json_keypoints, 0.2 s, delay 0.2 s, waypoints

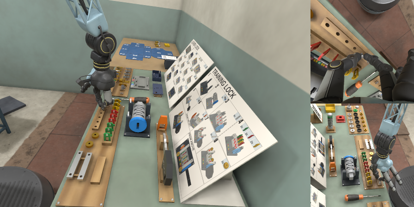R 593 118 37, -3 5 -100, -52 85 6, 4, tips 0 -15 176, 30 124 157, 0 13 179, -30 121 161. Camera 637 -550 487, 24 80 -54, 97 -21 12
{"arm": {"points": [596.5, 111.5, 156.5, 599.5, 107.3, 36.0, 586.8, 128.2, 37.4], "thumb": [0.0, -14.6, 176.4], "index": [30.3, 124.5, 156.9], "middle": [0.0, 13.2, 179.4], "ring": [-30.3, 120.6, 160.7]}}

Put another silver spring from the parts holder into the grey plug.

{"arm": {"points": [596.4, 111.2, 157.2, 598.2, 108.9, 36.8, 587.8, 126.0, 38.0], "thumb": [0.0, -9.7, 173.3], "index": [30.3, 118.4, 162.4], "middle": [0.0, 2.2, 173.7], "ring": [-30.3, 119.1, 161.7]}}
